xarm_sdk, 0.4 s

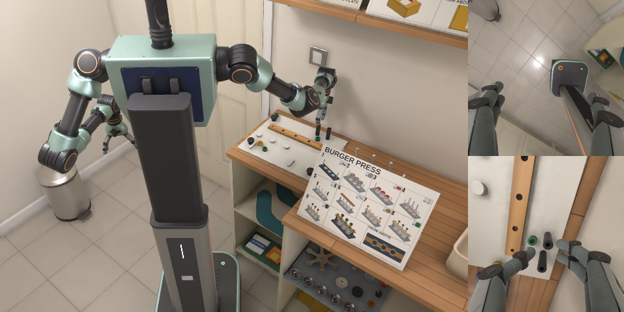R 450 -594 101, -1 1 -100, 94 -34 -1, 32, tips 0 -25 145, 12 24 147, -12 24 146. L 216 282 127, 0 0 -100, 0 -100 0, 126, tips 0 75 145, 12 -74 147, -12 -74 147. Base. Camera -1047 -255 1203, 75 3 -66, 2 -100 -3
right.set_servo_cartesian([450.3, -593.8, 101.0, -179.5, -0.3, 70.1])
right.set_gripper_position(212)
right.move_thumb(0.0, -24.9, 145.1)
right.move_index(11.5, 23.7, 146.5)
right.move_middle(-11.5, 23.6, 146.4)
left.set_servo_cartesian([215.6, 282.0, 126.7, -180.0, -0.1, -0.1])
left.set_gripper_position(850)
left.move_thumb(0.0, 75.1, 145.4)
left.move_index(11.5, -74.1, 146.5)
left.move_middle(-11.5, -74.1, 146.5)
base.move(0.0, 0.0, 0.0)

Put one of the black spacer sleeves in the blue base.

right.set_servo_cartesian([451.1, -594.6, 96.8, -179.9, 0.0, 70.2])
right.set_gripper_position(211)
right.move_thumb(0.0, -24.5, 145.1)
right.move_index(11.5, 23.3, 146.4)
right.move_middle(-11.5, 23.2, 146.4)
left.set_servo_cartesian([214.5, 281.9, 126.9, -180.0, -0.1, -0.1])
base.move(-0.1, -0.2, 0.0)
